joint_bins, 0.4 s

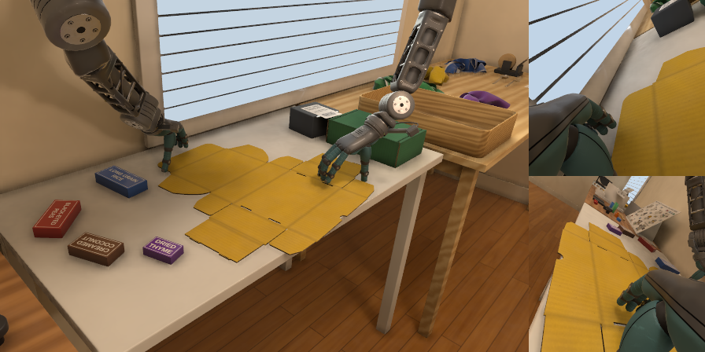R joints -26 59 -67 92 38 22 -31, 15 -231 761, 8 16 -98, 41 89 18, 96, tips 17 -14 122, 21 104 124, 4 105 125, -12 105 122. L joints 39 18 -100 59 -45 3 95, 426 -21 759, 7 -17 -98, -43 89 -19, 96, tips 14 21 118, 21 -106 124, 4 -106 125, -13 -107 122. Torso joints 636. Base. Camera -450 680 1271, 56 -69 -46, -77 -64 4

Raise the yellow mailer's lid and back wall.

99 152 148 163 144 127 105 243 125 122 127 128 123 128 128 124 128 128 124 128 169 143 84 167 148 111 152 255 130 125 130 128 128 128 128 128 128 128 128 128 128 128 128 128
